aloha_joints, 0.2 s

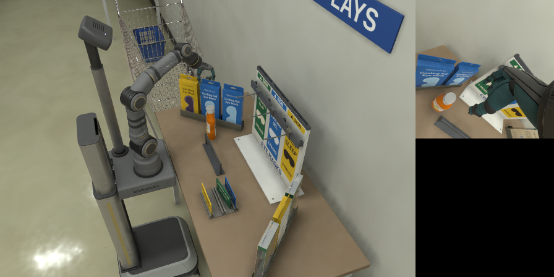R joints -30 -8 -2 85 -18 70 30, 422 151 390, 0 0 -100, 100 0 0, 41, tips 12 4 105, 15 76 106, 4 40 81. Torso joints 577. Base. Camera 12 -1238 1344, 21 70 -68, 95 -30 -3
[-0.530, -0.145, -0.032, 1.491, -0.314, 1.226, 0.515, 0.50, 0.012, 0.004, 0.105, 0.015, 0.076, 0.106, 0.004, 0.040, 0.081, 0.577, 0.000, 0.000, 0.000]

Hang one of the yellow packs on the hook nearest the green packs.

[-0.530, -0.145, -0.032, 1.491, -0.314, 1.226, 0.515, 0.99, 0.013, -0.009, 0.104, 0.019, 0.087, 0.105, 0.005, 0.084, 0.105, 0.577, 0.000, 0.000, 0.000]
